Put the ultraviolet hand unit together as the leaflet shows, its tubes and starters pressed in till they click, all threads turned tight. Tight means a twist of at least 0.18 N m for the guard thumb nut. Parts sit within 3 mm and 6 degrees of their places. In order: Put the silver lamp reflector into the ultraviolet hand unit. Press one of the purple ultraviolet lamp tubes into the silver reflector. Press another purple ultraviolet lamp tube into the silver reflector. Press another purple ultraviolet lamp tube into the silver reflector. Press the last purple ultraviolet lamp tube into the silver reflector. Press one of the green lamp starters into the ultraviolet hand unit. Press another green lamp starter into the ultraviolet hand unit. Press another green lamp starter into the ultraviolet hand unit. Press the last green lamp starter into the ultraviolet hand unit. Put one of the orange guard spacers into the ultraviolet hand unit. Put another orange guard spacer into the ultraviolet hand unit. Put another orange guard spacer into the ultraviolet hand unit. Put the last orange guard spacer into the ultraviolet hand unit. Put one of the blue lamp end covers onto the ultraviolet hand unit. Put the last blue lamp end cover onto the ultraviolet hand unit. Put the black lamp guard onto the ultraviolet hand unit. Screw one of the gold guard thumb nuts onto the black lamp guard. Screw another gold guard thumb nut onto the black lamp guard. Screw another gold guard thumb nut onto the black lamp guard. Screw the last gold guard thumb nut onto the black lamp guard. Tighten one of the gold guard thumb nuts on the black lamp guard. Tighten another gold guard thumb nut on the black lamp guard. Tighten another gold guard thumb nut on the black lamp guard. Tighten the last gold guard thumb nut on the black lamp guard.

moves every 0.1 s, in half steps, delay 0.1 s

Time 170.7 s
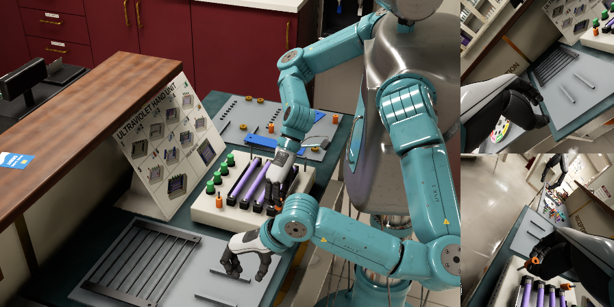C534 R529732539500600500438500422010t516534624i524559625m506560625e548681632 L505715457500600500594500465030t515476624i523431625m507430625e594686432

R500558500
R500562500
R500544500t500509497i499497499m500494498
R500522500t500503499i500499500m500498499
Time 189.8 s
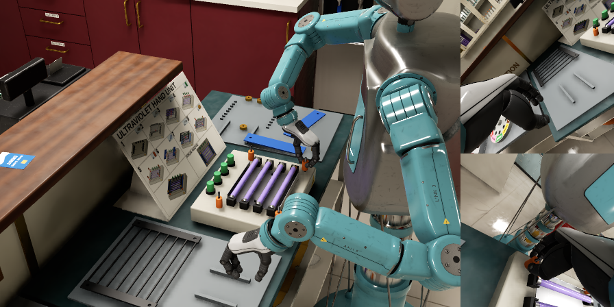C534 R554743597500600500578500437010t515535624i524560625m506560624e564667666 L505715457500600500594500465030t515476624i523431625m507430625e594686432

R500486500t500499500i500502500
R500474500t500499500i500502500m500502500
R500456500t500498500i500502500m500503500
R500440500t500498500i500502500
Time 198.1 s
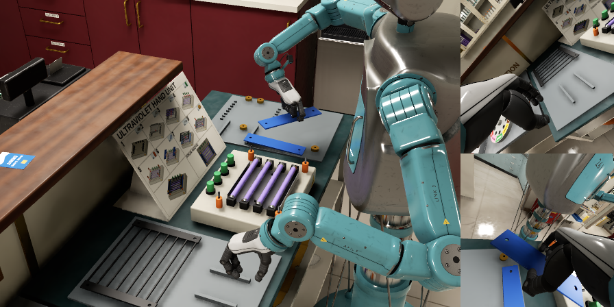C534 R548730639516598508542501409028t517518607i516577608m506545563e585653682 L505715457500600500594500465030t515476624i523431625m507430625e594686432

R462500409498526500500e456508479
R462498407500526502500e456508477
R464500407500524502500e457510475
R464500407500524502500e455512473
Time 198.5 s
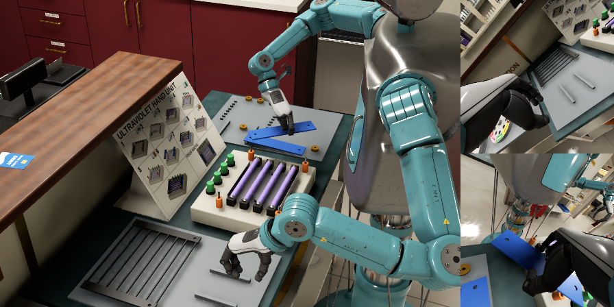C534 R540730619517598505525500403028t517518607i516577608m506545563e575655678 L505715457500600500594500465030t515476624i523431625m507430625e594686432

R462500409500524500500e452512468
R462500407498524500500e453510466
R462500407498526501500e451508462
R464500407500526502500
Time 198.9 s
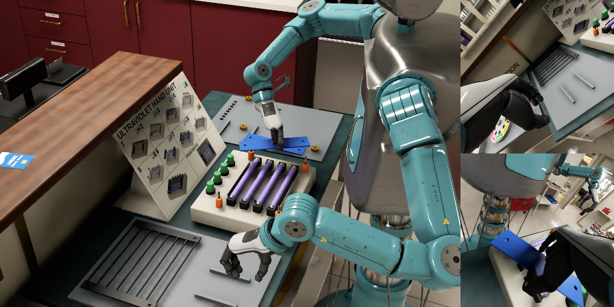C534 R533730600518598502508500400028t517518607i516577608m506545563e565658671 L505715457500600500594500465030t515476624i523431625m507430625e594686432

R462498409500524502500
R462498409500524500500
R462500407500526500500e450498443
R464500407500526502500e451494439
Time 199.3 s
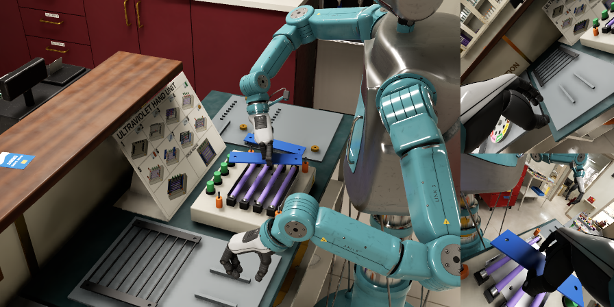C534 R525730580518598499490500401028t517518607i516577608m506545563e554659661 L505715457500600500594500465030t515476624i523431625m507430625e594686432

R464500407500524502500e454496436
R462500407500524502500e455498430
R462500407500524502500e458496426
R468506418500522502500e469500433
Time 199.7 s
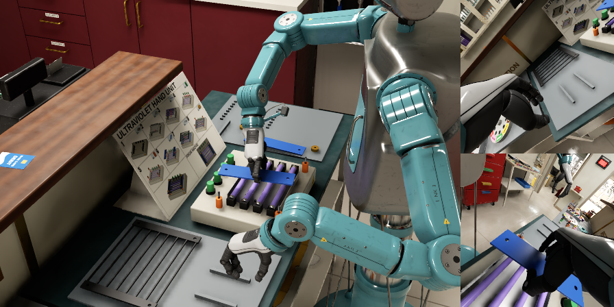C534 R518730560517598496472501404028t517518607i516577608m506545563e544659646 L505715457500600500594500465030t515476624i523431625m507430625e594686432

R477522441500518500500t499508498i502490497e480512444
R486524466498510500500e492514465
R493516486e497510485
R497504497500502502500e499502498
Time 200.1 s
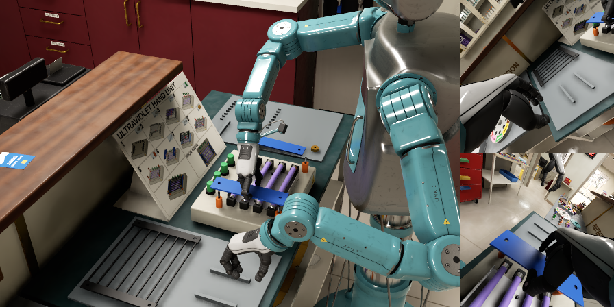C534 R512733547517598493461500408028t516518607i517577608m506545563e540660634 L505715457500600500594500465030t515476624i523431625m507430625e594686432

R502500500
hold
hold
hold
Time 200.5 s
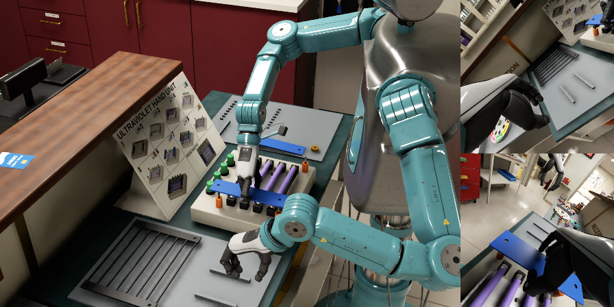C534 R512734547516599493460500408028t516518607i517577608m506545563e539661634 L505715457500600500594500465030t515476624i523431625m507430625e594686432

hold
R500514502499502498500
R500528502499504498500
R500528502
R500520500
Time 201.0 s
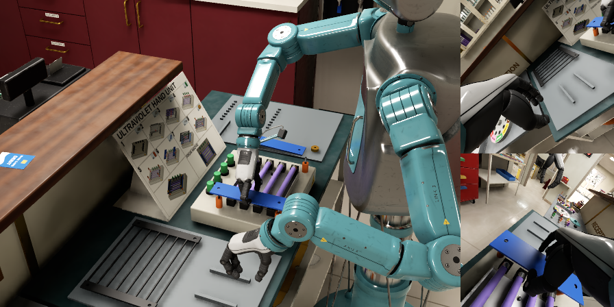C534 R512737547517598492459500409028t516518607i517577608m506545563e540663634 L505715457500600500594500465030t515476624i523431625m507430625e594686432

hold
hold
hold
hold
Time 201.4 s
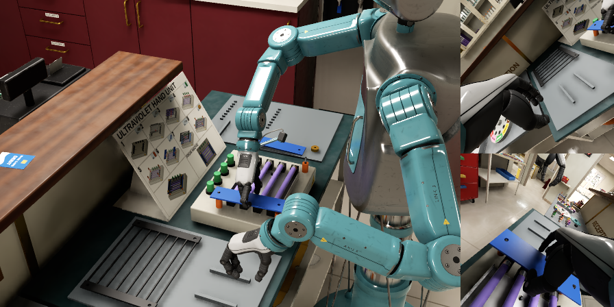C534 R512739547517598492459500409028t516518607i517577608m506545563e540664633 L505715457500600500594500465030t515476624i523431625m507430625e594686432

hold
R499500498
hold
R500504498
R500506500
hold
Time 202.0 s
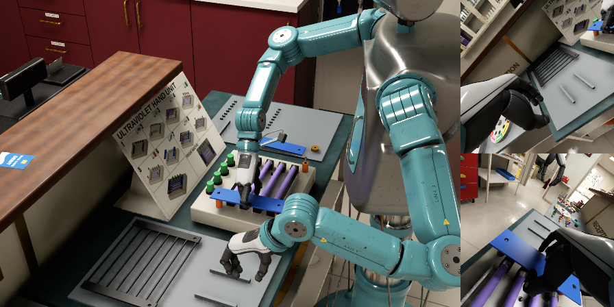C534 R512740546517598492459500409028t516518607i517577608m506545563e540665633 L505715457500600500594500465030t515476624i523431625m507430625e594686432

hold
R500500500
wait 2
R500508500
R500514500
R500518500
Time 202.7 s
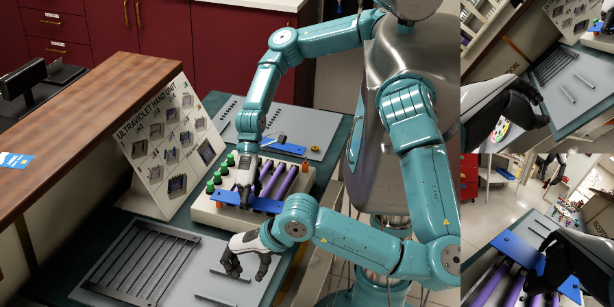C534 R512741546517598492458500409028t516518607i517577608m506545563e540665633 L505715457500600500594500465030t515476624i523431625m507430625e594686432

R500516500t501506498i501493497
Rt500502499i500497499
R500500500t500499500i500501500
R500496500t499498500
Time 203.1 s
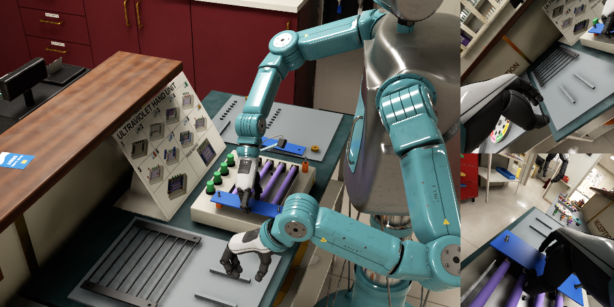C534 R512744546517598492459500409028t516518607i517577608m506545563e541667632 L505715457500600500594500465030t515476624i523431625m507430625e594686432

R500490502t500498501i500503501
R500462502t499496504i499504504m500499503
R501434506t500498501i499502501m500499507e493454521
R510426537t499497503i499502503m500498507e503442550
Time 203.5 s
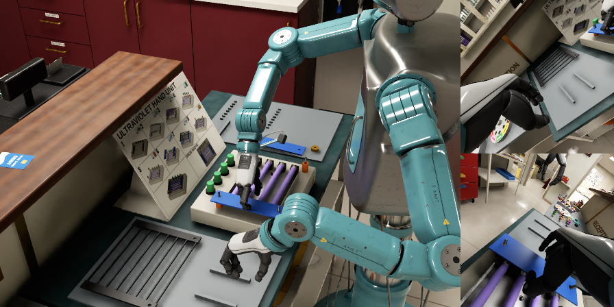C534 R512738547517598492458500409033t515514609i516580610m506544565e541665633 L505715457500600500594500465030t515476624i523431625m507430625e594686432

R520436573t500498502m500500506
R527462603502500500500m500500505
R532486618501498502500
R534500625e567484600
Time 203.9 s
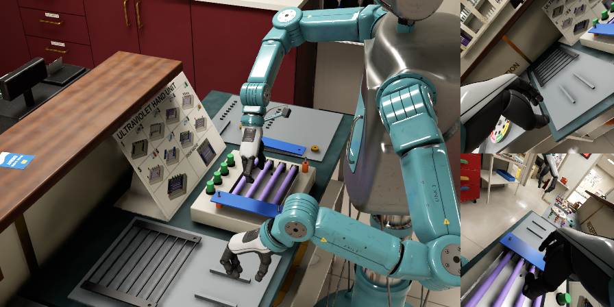C534 R516727563515599493458500409035t515512612i515582612m506543573e544655647 L505715457500600500594500465030t515476624i523431625m507430625e594686432

R534502627
R534500627501498502500
R534502627
R534500627
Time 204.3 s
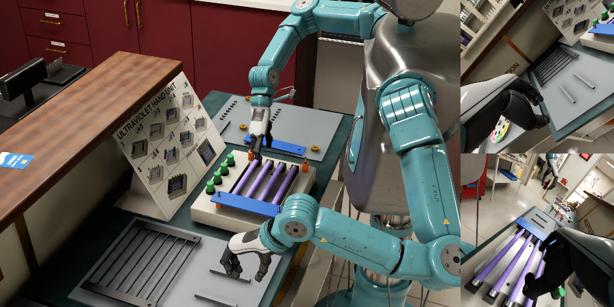C534 R523727590513599493460499409035t515512612i515581612m506543574e560653668 L505715457500600500594500465030t515476624i523431625m507430625e594686432

R534500627502498500500e595488558
R534502625e592486546
R532500627501498502500e590488538
R532502627501498502500e587488531
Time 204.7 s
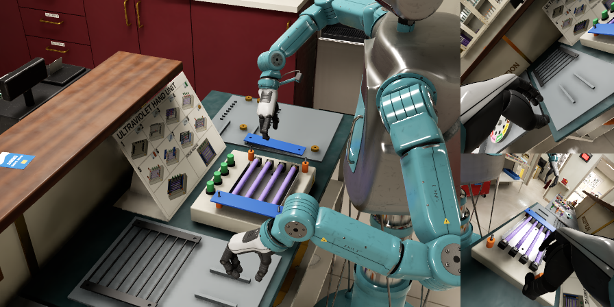C534 R530727616512599494460499408035t515512612i515581612m506543574e580651681 L505715457500600500594500465030t515476624i523431625m507430625e594686432

R532504625
R532516618502498500500
R528532607504498501500
R519558576
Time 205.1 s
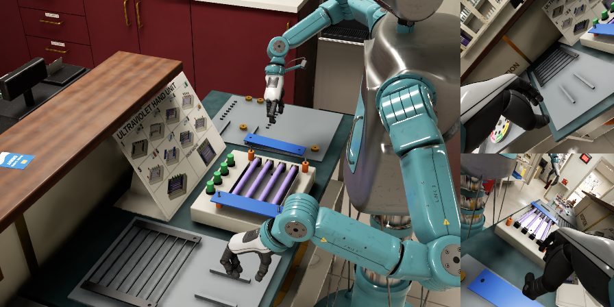C534 R536729642511599494461499408035t515512612i515581612m506543574e597650686 L505715457500600500594500465030t515476624i523431625m507430625e594686432

R510578544
R504584517
R501574504
R500546500501500502500
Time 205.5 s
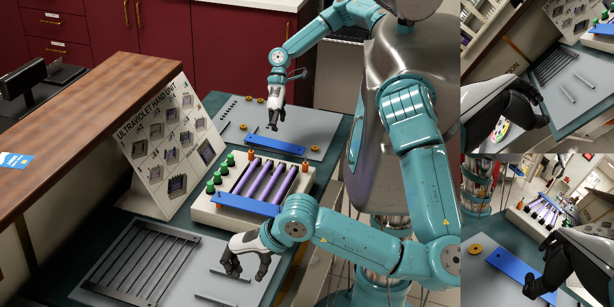C534 R538745650511599495461500408035t515512612i515581612m506543574e596654685 L505715457500600500594500465030t515476624i523431625m507430625e594686432

hold
hold
hold
hold
R500522498e487508495
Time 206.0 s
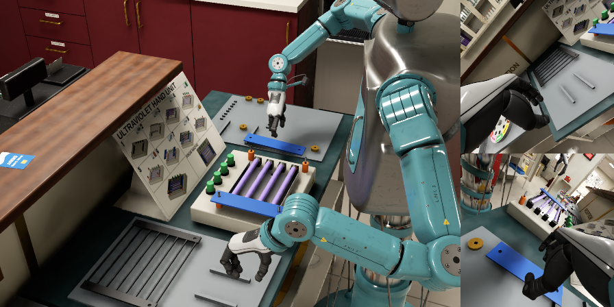C534 R538749650510599496461500408035t515512612i515581612m506543574e594657684 L505715457500600500594500465030t515476624i523431625m507430625e594686432

R500542498498500500500e478518491
R499552498
R498552500500498500500
R500544500
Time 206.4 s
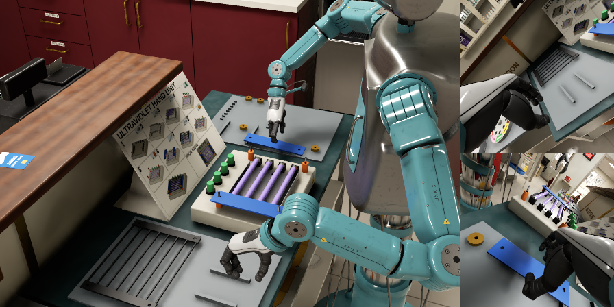C534 R538756650510599495461499408035t515512612i515581612m506543574e591660682 L505715457500600500594500465030t515476624i523431625m507430625e594686432

R500534500
R500520500
hold
hold
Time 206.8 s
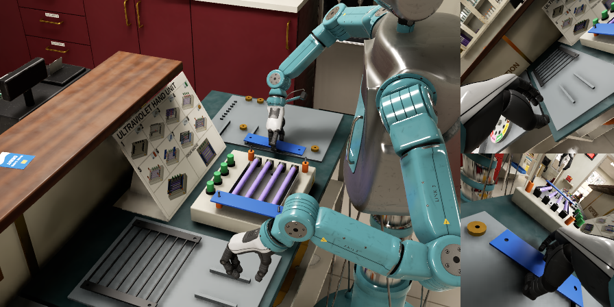C534 R538763650510599495462499407035t515512612i515581612m506543574e588665680 L505715457500600500594500465030t515476624i523431625m507430625e594686432

Rt500503496i500497496
Rt501505495i501495495
hold
Rt501505498i501496499
Rt500501500i500499500
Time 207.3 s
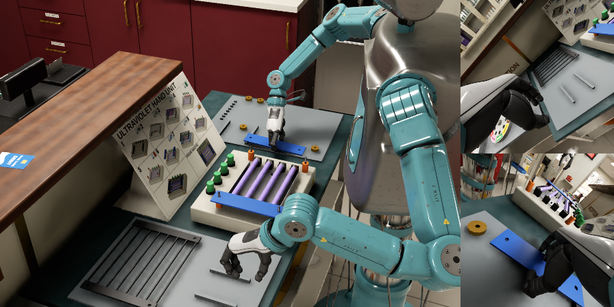C534 R538763650510599495462499407028t516517607i516577608m506543574e588665680 L505715457500600500594500465030t515476624i523431625m507430625e594686432

Rt500503500i500498500m500500498
Rm500500497
Rt500505499i501495499
R500498500m500500497
R500492500
R500482500
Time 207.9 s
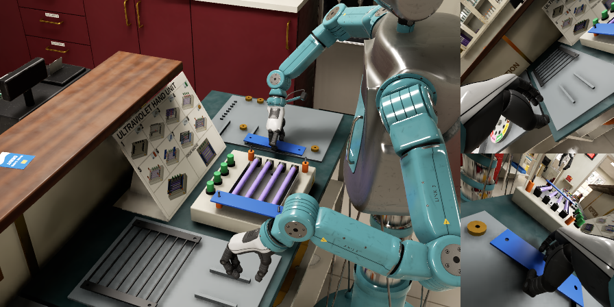C534 R538763650510599495462499407027t516517607i516576608m506543571e589665680 L505715457500600500594500465030t515476624i523431625m507430625e594686432

R500468500t500505498i500495498m500501498
R500452500t500506498i500494498
R500430498
R500412498t500507499i501492498m500500498
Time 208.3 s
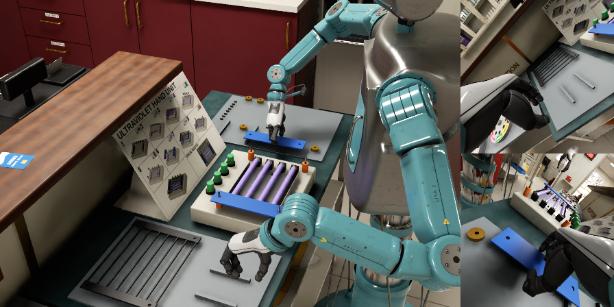C534 R538757650510599495462499407027t516518607i516577608m506544568e591661682 L505715457500600500594500465030t515476624i523431625m507430625e594686432

R498404491e531450516
R499408479t500508498i501491497m500500497e524454512
R498424454499502498500e513468507
R498444430497502495500e501486502
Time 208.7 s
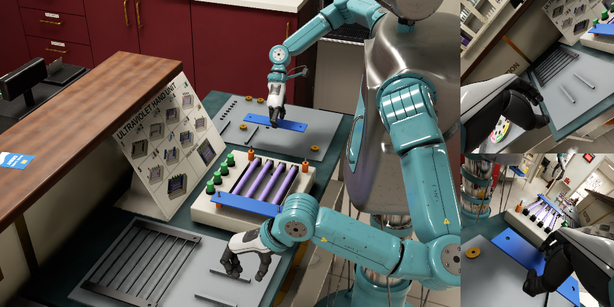C534 R538738648510599496462500407028t516518607i516577608m506544566e597651685 L505715457500600500594500465030t515476624i523431625m507430625e594686432

R496468413t500509498i501490497m500501498
R496486404499500496500
R496496403499502496500
R494500402
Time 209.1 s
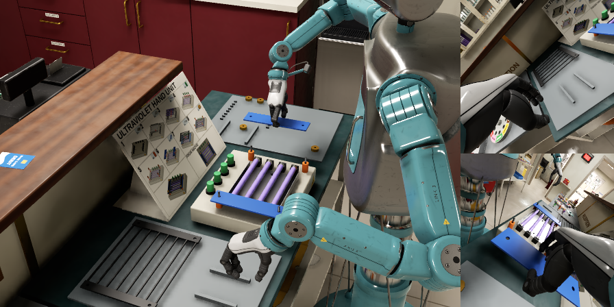C534 R538730631513599495461500408028t516518607i516577608m506545563e595650685 L505715457500600500594500465030t515476624i523431625m507430625e594686432

R495500400497502497500
R496502404e439506479
R499514426499500498500e442508476
R499526451499500498500
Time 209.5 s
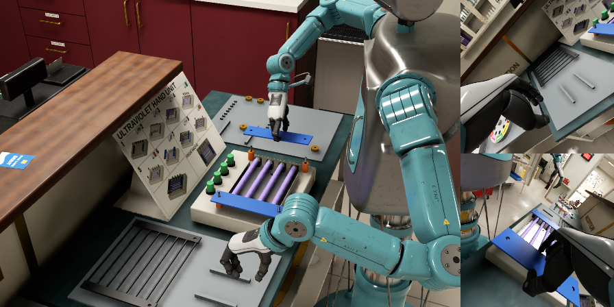C534 R537730611515599494460500408028t516517607i516576608m506545563e583652682 L505715457500600500594500465030t515476624i523431625m507430625e594686432

R500522475
hold
R500500500
hold
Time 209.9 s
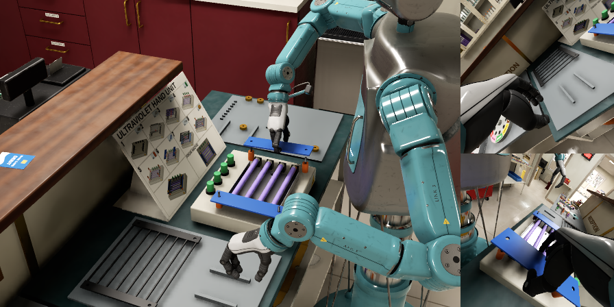C534 R537734604516598493460500408028t516517607i516576608m506545563e577654679 L505715457500600500594500465030t515476624i523431625m507430625e594686432

R500500500
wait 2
R500502500501500504500
R500504500503500507500
R502506500504500507500
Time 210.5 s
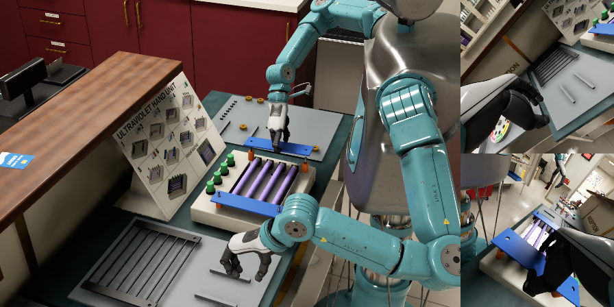C534 R537734604515599493460500408028t516517607i516576608m506545563e578654679 L505715457500600500594500465030t515476624i523431625m507430625e594686432

R502506499504500507500
R500504500503500507500
hold
R500500500
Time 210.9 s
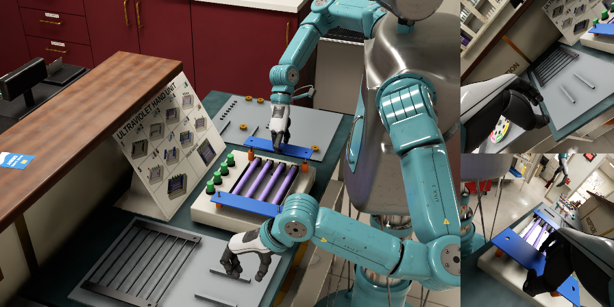C534 R537735604510599496460500408028t516517607i516576608m506545563e578654679 L505715457500600500594500465030t515476624i523431625m507430625e594686432

hold
hold
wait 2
R500508500498498500500
R502518499
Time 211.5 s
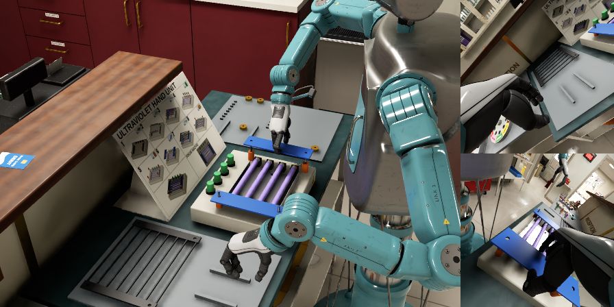C534 R537735604509599496460500408028t516517607i516576608m506545563e578654679 L505715457500600500594500465030t515476624i523431625m507430625e594686432

R502520499
R500516500
hold
hold
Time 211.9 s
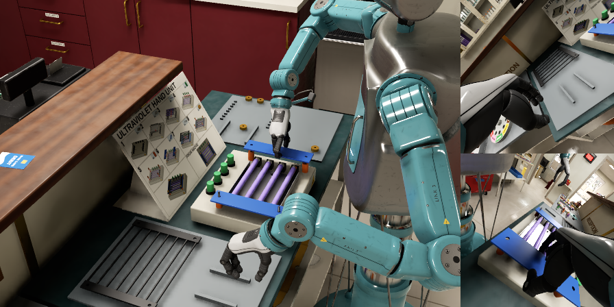C534 R537739604510599495461499408028t516517607i516576608m506545563e577656678 L505715457500600500594500465030t515476624i523431625m507430625e594686432

hold
hold
hold
R500508500 L464508520500496500500
R500518500 L428518543500492500500
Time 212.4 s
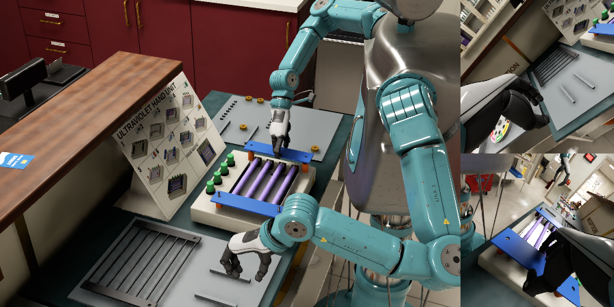C534 R537739604510599495461499408028t516517607i516576608m506545563e577656678 L505715458500600500594500465030t515476624i523431625m507430625e594686432

R500524500 L405522554500490500500
R500522500t500507499i501493498 L398524558500490500500e394516524
Rt500502499i500497499 L395524560500490502500e392528546
R500502500t500499500i500501500 L395524561500488502500e397534564
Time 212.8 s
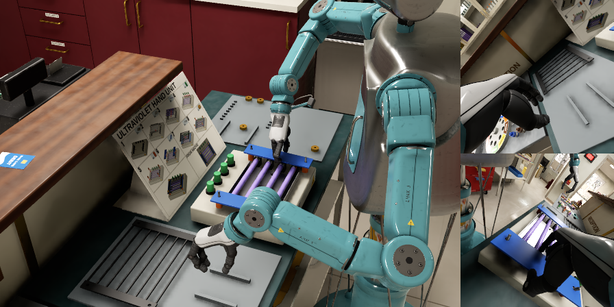C534 R537743604510599495461499408028t516517607i516576608m506545563e577658678 L485720468501600500596499471030t515476624i523431625m507430625e576686433

R500498500t500499500i500502500 L395524563500488502500
R500492500t500498501i500503501 L397526564501490502500
R500466500t499497502i499503502 L404524559501490502500
R501436506500502500500t499496503i499503503m500499504 L416520550500492502500
